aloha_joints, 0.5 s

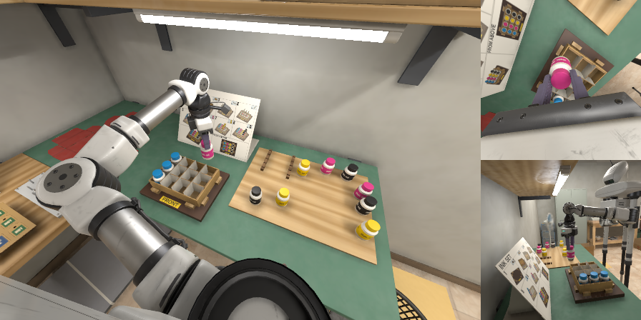R joints -77 98 80 93 82 99 37, 704 265 203, -1 0 -100, -82 -58 1, 35. Torso joints 630. Base. Head 14 46. Camera 248 19 623, 68 17 -72, 24 -97 0
[-1.338, 1.706, 1.404, 1.619, 1.424, 1.736, 0.649, 0.32, 0.630, 0.000, 0.000, 0.000, 0.240, 0.799]

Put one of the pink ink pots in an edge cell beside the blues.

[-1.386, 1.684, 1.440, 1.414, 1.478, 1.724, 0.912, 0.27, 0.630, 0.000, 0.000, 0.000, 0.240, 0.799]
